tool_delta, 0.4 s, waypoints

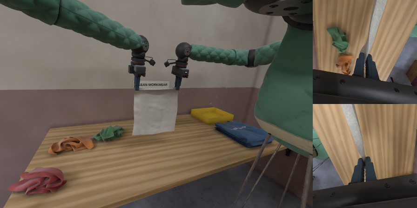R 133 134 831, -5 99 12, -40 -13 91, 6. L -96 132 728, -6 99 12, 40 13 -91, 6. Base. Camera 531, 2 28 96, 100 -7 0

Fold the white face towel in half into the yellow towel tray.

R503500500500500500501 L497501500500500500501 B507402500
